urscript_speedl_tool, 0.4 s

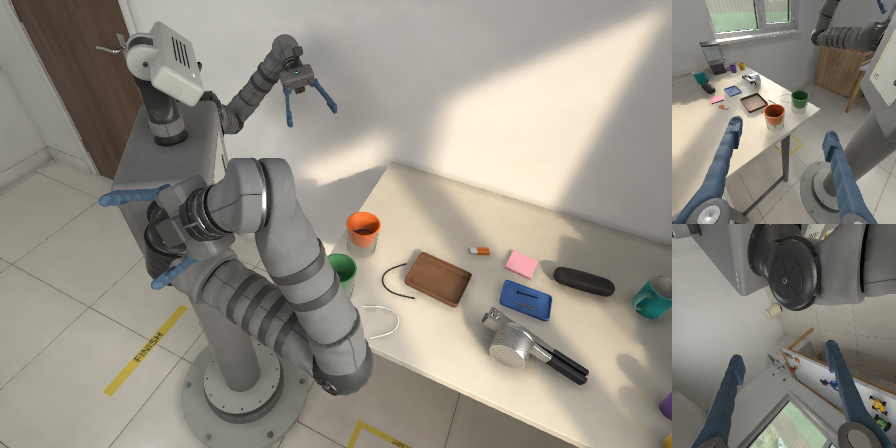R -281 446 394, -80 56 21, 42 78 -46, 124. L -58 633 1062, 36 41 -84, -93 16 -32, 124. Camera 944, 1 72 70, 100 -2 0

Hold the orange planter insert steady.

speedl(in_tool([0.138, -0.118, -0.173, 1.00, 0.78, 0.90]), a=5) # right
rq_move(0) # right
speedl(in_tool([0.000, 0.000, 0.000, 0.00, 0.00, 0.00]), a=5) # left
rq_move(0) # left
